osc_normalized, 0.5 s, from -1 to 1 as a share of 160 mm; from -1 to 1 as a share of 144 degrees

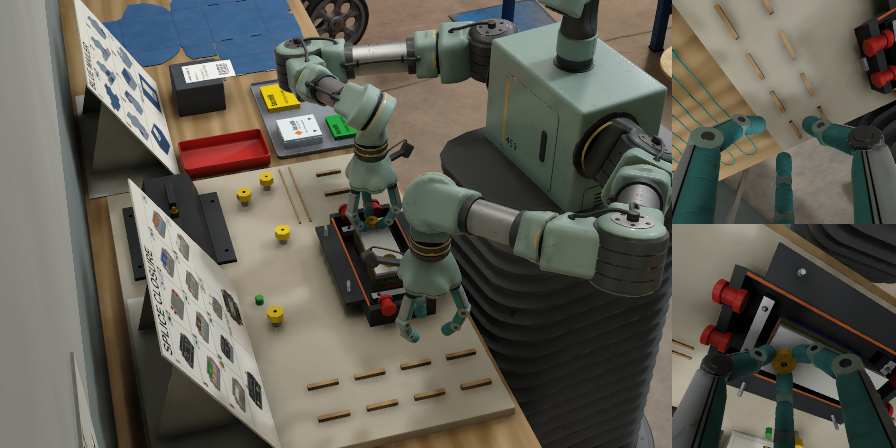R 352 -111 97, 0 0 -100, 22 98 0, 21, tips 0 -18 146, 16 9 147, -16 10 146. L 430 240 169, 0 0 -100, -17 -98 0, 44, tips 0 30 147, 26 -15 147, -26 -15 147. Base. Camera 1017 1237 1291, -31 -71 -62, -91 42 -2

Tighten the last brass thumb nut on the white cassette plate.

[-0.007, -0.001, -0.002, 0.000, 0.001, -0.002, 0.59, 0.000, -0.038, -0.002, 0.029, 0.024, -0.001, -0.027, 0.008, 0.002, 0.000, 0.000, 0.000, 0.000, 0.000, 0.000, 0.39, 0.000, 0.000, 0.000, 0.000, 0.000, 0.000, 0.000, 0.000, 0.000, 0.000, 0.000, 0.000]
